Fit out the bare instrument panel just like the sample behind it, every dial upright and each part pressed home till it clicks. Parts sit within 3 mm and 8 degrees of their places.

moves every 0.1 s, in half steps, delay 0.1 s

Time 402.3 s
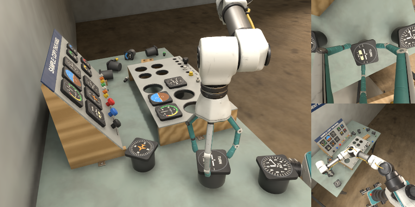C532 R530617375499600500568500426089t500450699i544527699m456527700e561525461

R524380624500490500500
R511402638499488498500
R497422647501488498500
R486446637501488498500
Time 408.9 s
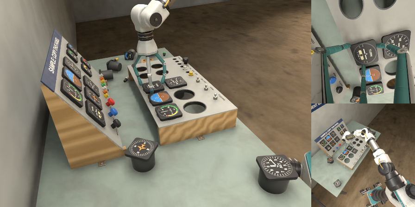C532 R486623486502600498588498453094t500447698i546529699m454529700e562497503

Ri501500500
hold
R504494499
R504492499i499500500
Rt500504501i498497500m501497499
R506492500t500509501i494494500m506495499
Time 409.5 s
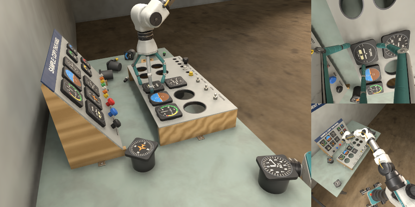C532 R486623486502600498588498453094t500447698i546529699m454528700e562497503

Rt500501501i500498500m503497500
Rt500517499i479487498m520488498
Rt500535494i458475490m541476491
R504496501t500549487i443466480m555468481
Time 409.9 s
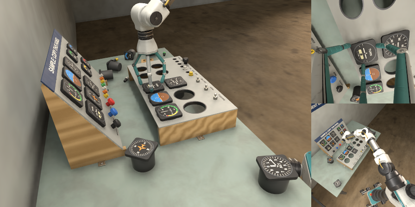C532 R486622486501600498588498453081t500454699i541525699m459524699e562496504

Rt500540489i450469482m551470482
Rt500541489i449468481m552469481
R506502498i448467481m553468481
R506512500
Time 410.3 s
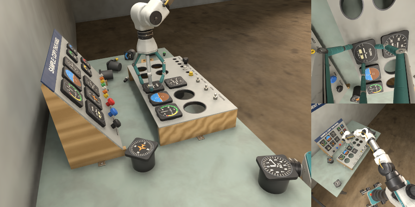C532 R486622486502600498588498453081t500455698i540526699m459525699e562497503

R506526500
R506538500
R506548498
R506550498
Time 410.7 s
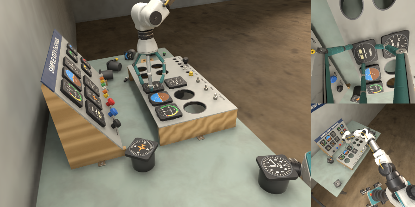C532 R486623487501600498588498452081t500455698i540526698m459524699e561499501

R505546496
R505534496
R505520496
R505506496
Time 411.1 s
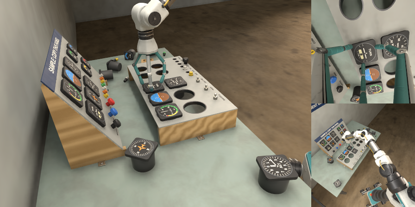C532 R486623487502600498588498452081t500455697i540526698m459524699e561500500

R503496497
R503492497
hold
hold
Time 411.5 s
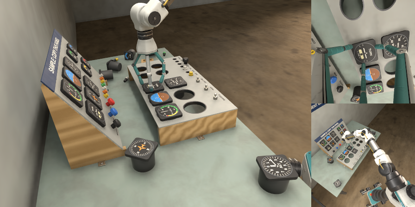C532 R486623487502600498588497452081t500455697i541526699m460525699e561498502

hold
Rt500540490i448468482m552468481
Rt500530494i460475489m540475488
Rt500510500i484488498m516489498
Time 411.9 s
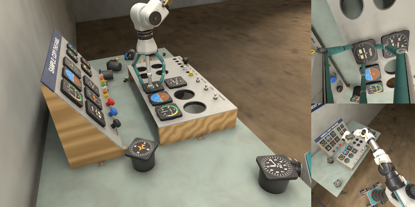C532 R486622486502600498588497453081t500455697i541526699m460525699e562497503

Rt500495502i502498501m498500500
Rt500493502i504500501m496501500
Rt500494501i505501500m495502500
Rt500495501i503502500
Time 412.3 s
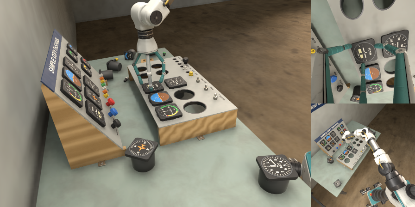C532 R486622486501600498588498453088t500449700i544525700m456525699e562496504

Rm499500500
Rt500501500
R502494501i499500500
R502492501
R510482497502500501500
R519474492505500503500
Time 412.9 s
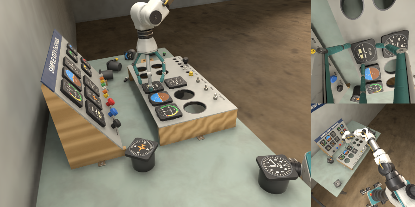C532 R486622486502600498588498453090t500448700i544526700m455525699e562496504

R519476492
R515484495
R508492500501500502500
Rt500503500i498498500m503499500
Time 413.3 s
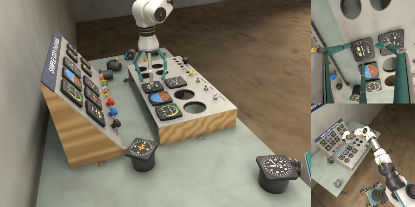C532 R488619486500600500588500453090t500448700i544526700m455525699e563493506

Rt500508500i493496500m507496500
Rt500512500i490494500m511494500
Rt500512500i490494500m510494500
Rt500512500i490494500m510494500
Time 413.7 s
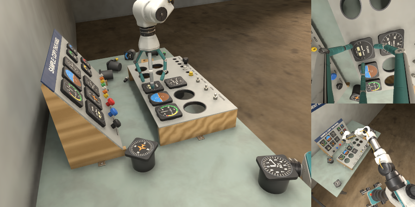C532 R488619485500600500588500453069t500459700i536521700m464521699e563493506

Rt500513500i489494500m510494500
Rt500513500i489494500m510494500
Rt500513500i489494500m511494500
Rt500513500i489494500m510494500
